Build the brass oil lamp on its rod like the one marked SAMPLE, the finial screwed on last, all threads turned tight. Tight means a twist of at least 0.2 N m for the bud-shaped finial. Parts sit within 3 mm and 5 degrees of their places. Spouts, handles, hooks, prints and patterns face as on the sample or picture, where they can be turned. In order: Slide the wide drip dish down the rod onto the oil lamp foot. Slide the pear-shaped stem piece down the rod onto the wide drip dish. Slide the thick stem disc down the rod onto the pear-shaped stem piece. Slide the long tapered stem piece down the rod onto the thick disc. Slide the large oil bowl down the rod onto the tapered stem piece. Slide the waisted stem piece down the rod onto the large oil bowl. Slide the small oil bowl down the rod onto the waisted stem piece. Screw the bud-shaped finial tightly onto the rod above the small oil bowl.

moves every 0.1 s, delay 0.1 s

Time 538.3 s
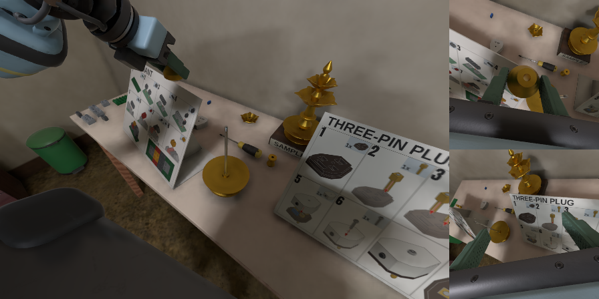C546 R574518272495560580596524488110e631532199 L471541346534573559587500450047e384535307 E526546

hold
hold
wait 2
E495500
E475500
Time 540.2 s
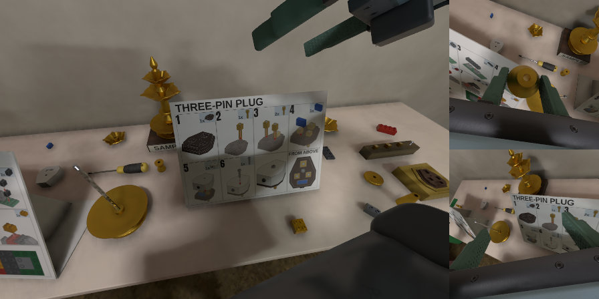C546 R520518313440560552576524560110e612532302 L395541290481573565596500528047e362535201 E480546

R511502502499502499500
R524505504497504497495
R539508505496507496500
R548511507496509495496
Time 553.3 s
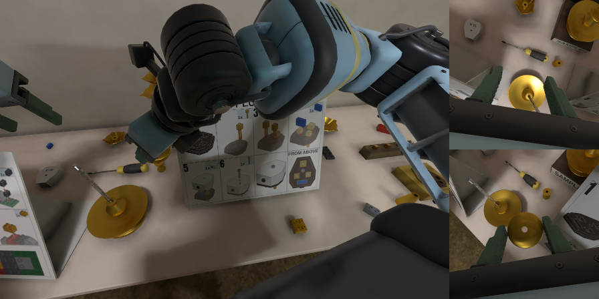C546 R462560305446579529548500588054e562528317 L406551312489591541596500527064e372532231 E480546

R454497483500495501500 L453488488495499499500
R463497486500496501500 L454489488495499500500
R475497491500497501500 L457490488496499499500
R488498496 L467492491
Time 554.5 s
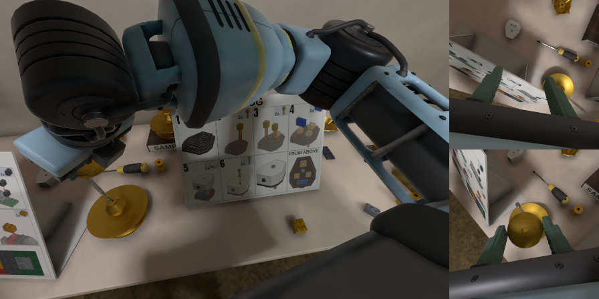C546 R438559297444579525541501591054e540526314 L374543303491595530596500529064e368530222 E480546

R474501508
R470502508501500500500
R479504505
R491506502
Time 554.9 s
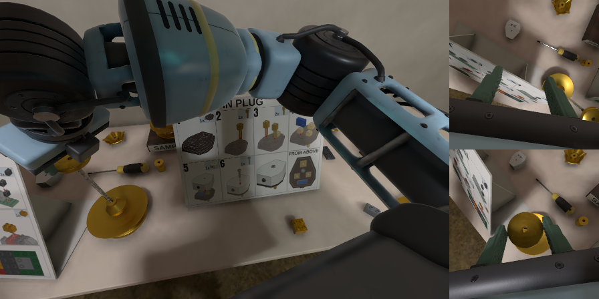C546 R427560300444579525541500591054e531527311 L374543303491595530596500529064e368530222 E480546

R498506501
R500506500
R501506500
R500506500
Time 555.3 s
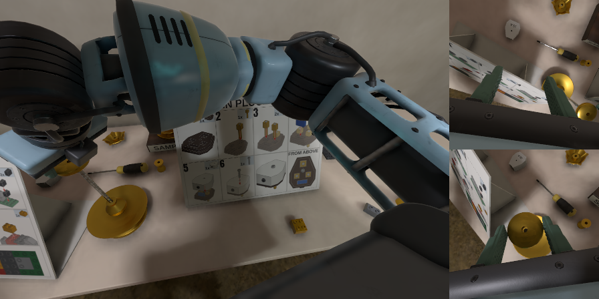C546 R426563300444579525541500591054e529529311 L374543303491595530596500529064e368530222 E480546

R500502500
hold
R500500500
hold
R500501500
R500510500
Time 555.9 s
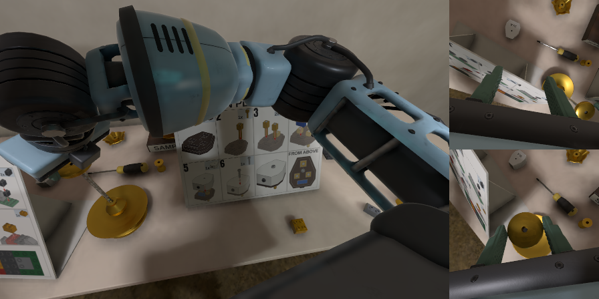C546 R426564300444579525541500591054e530530311 L374543303491595530596500529064e368530222 E480546

R500522499
R500534500e502514503
R500540499
R501543499
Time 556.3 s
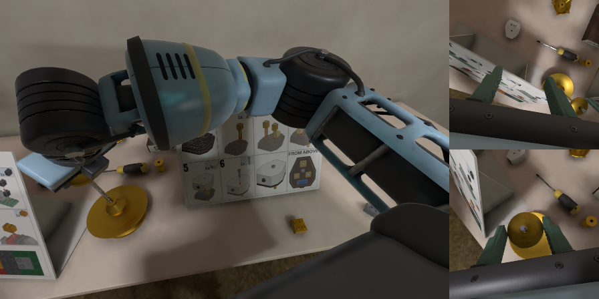C546 R426573301444579525541500591054e530534312 L374543303491595530596500529064e368530222 E480546

R501541499
R500536499499499500500
R500531499
R501523499
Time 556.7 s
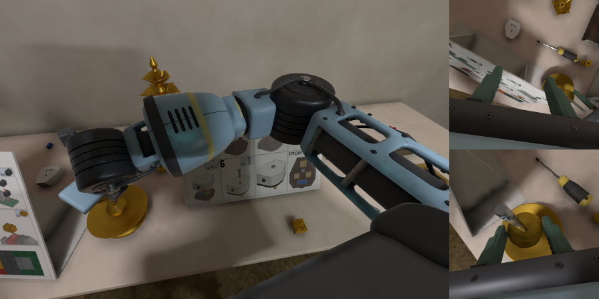C546 R426591301444579525541500591054e530545312 L374543303491595530596500529064e368530222 E480546

R501516499
R500509499500500500500
hold
hold
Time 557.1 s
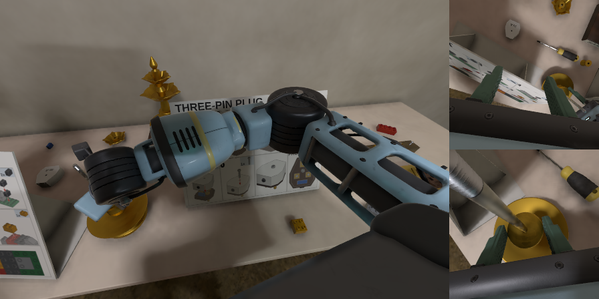C546 R426598301443578525541500591054e530549312 L374543303491595530596500529064e368530222 E480546

R500500500500500500500 L499501500
hold
hold
hold
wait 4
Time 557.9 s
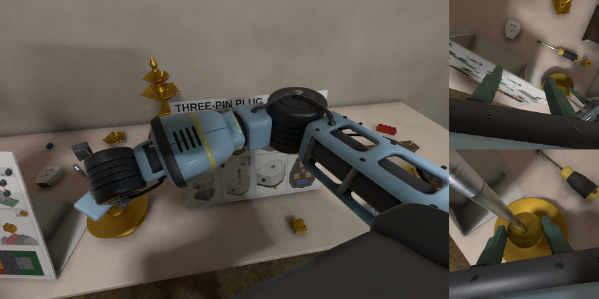C546 R426598301443578525541500591054e530549312 L374543303491595530596500529064e368530222 E480546

R500499500500500500518
R500500500
hold
hold
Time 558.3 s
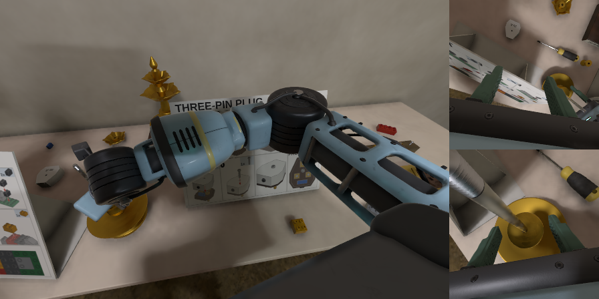C546 R426598301443578525540500591072e530549312 L374543303491595530596500529064e368530222 E480546

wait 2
R508494497500500499500
R516486493
R526476492499502499500
R536471495498504499497
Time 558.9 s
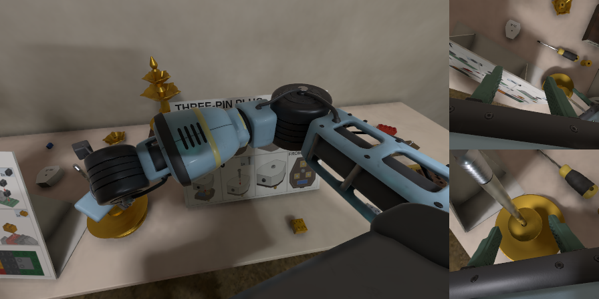C546 R429595299444579525540499591072e532547313 L374543303491595530596500529064e368530222 E480546

R543473504498508497500
R547479513497511495500e534480508
R549482518496513495500e538481507
R549484518496514496500e538487505
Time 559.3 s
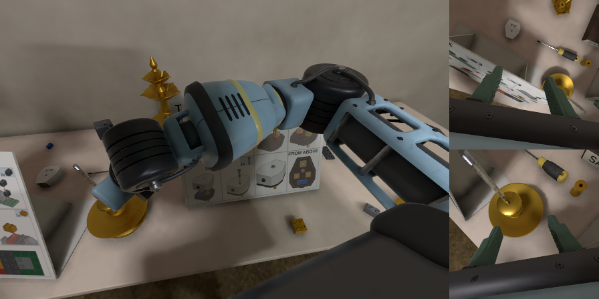C546 R447584300450582529550501586069e545540317 L374543303491595530596500529064e368530222 E480546

R551485518496514495500e539488503
R552485518496514495497e541489501
R551486517496513496500e542490499
R551488517497513496496e543491496
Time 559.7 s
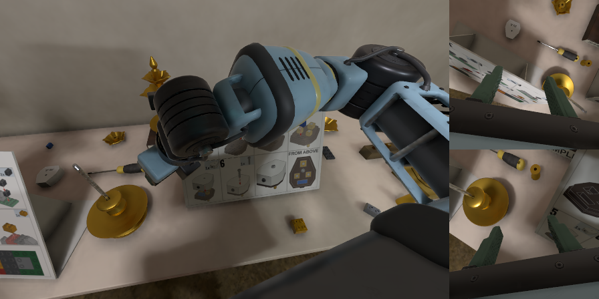C546 R470577308461586533567502574068e563534319 L374543303491595530596500529064e368530222 E480546

R553490517497514496500e544494494
R553490516497514497500e544495491 Le500498499
R553493515497514497500e544496488
R553494515497514497497
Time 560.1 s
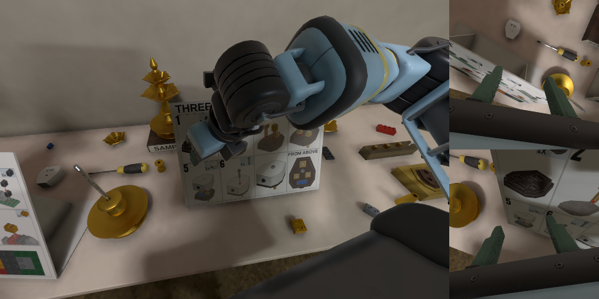C546 R492572315472589536581502559064e582532316 L374543303491595530596500529064e368530222 E480546

R553494514497513497500
R553496514497512497500
R553499513498513498500
R554501513498513498497e542504474
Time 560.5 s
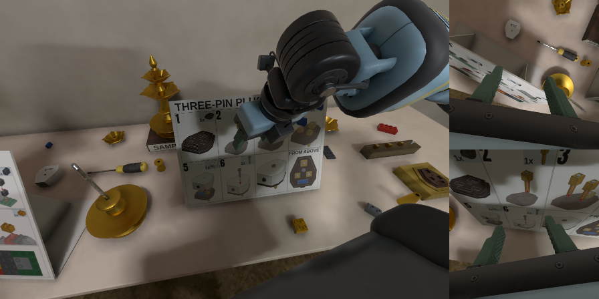C546 R516569321482592536591501542061e602531308 L374542303491595530596500529064e368529222 E480546

R554502512498513499500
R553503511499512499500
R553506510499512499500
R553507510499512499496
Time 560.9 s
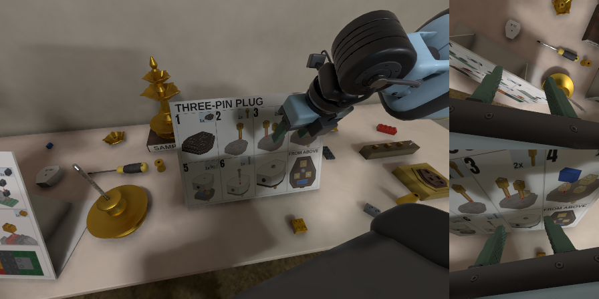C546 R537570326489593536597501526058e620536296 L374543303491595530596500529064e368530222 E480546

R553508508500513499500
R553509505500514499500
R554511501500514499500
R553513499500514500500
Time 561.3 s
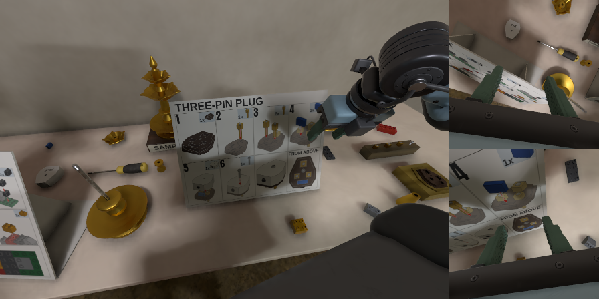C546 R564574329498593536600500504054e634541280 L374543303491595530596500529064e368529222 E480546

R552514496500515500500
R552515493500516499497
R551516490501516499500e514508457
R550518487501516499500e511510457
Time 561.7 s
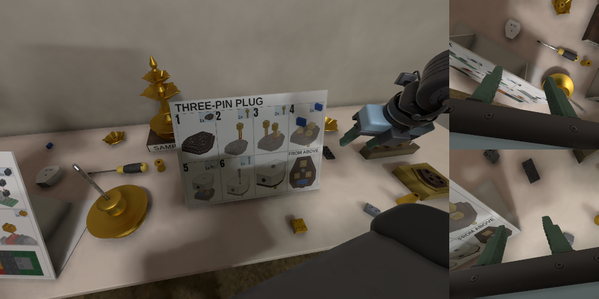C546 R587580328507593536598500481051e643544261 L374543303491595530596500529064e368529222 E480546

R548519483501517499500
R547520481502517499500
R545521478502517499500
R544521475502517499500e499506456
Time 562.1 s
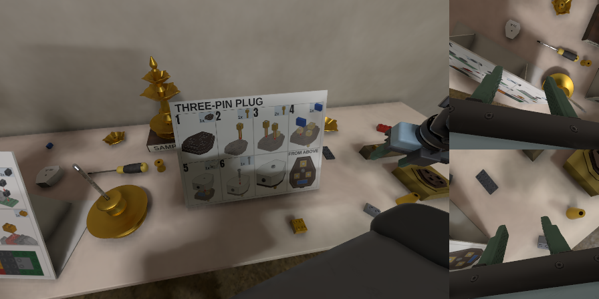C546 R609589320517592535590500457051e646548241 L374543303491595530596500529064e368530222 E480546

R541522473501517498500
R537521474502516499500
R529517478501512499500
R519511484501508499500e495503481
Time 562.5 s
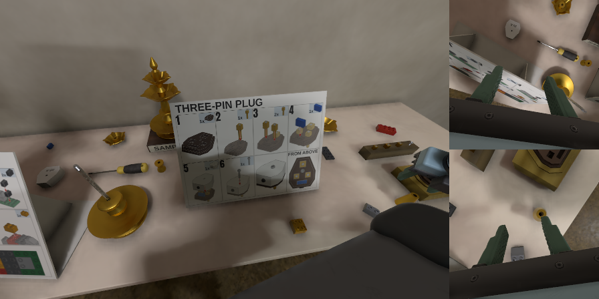C546 R627599309527591531576500435051e645550222 L374544303491595530596500529064e368530222 E480546

R510506492501505499500
hold
R500500500
hold
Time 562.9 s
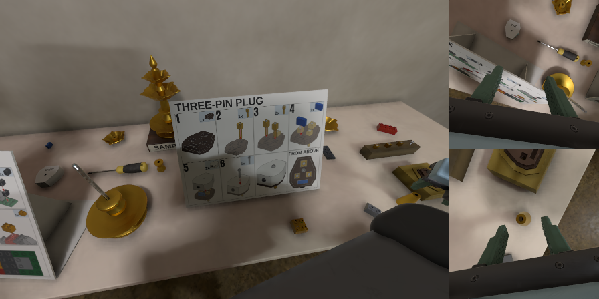C546 R633601304530590530571500429051e644549216 L374542303491595530596500529064e368529222 E480546

R500502501
R500509504
R500518507
R502526507
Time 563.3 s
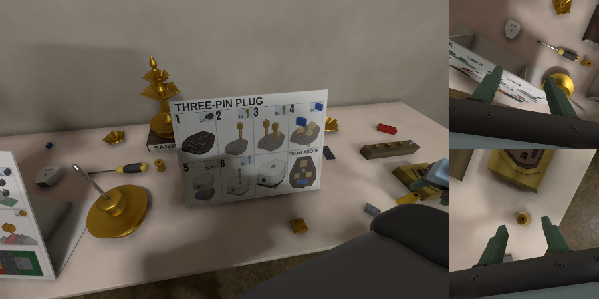C546 R633603305530590530571500429051e644549217 L374543303491595530596500529064e368529222 E480546

R504529506500500501500e501504508 Le500500501
R504528504e501505507
R503524503500500500500e501504508
R502517502
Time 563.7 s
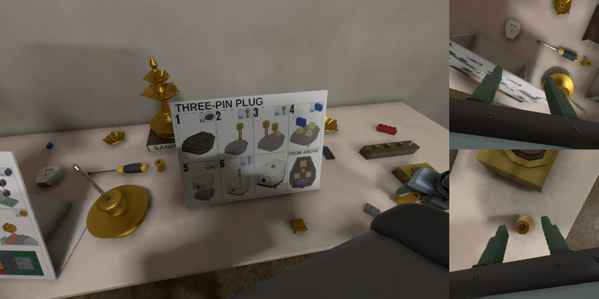C546 R634615308530591530571500429051e645551221 L374543303491595530596500529064e368530222 E480546

R502510502 L500500500
hold
R500501500
R500500500500500500460
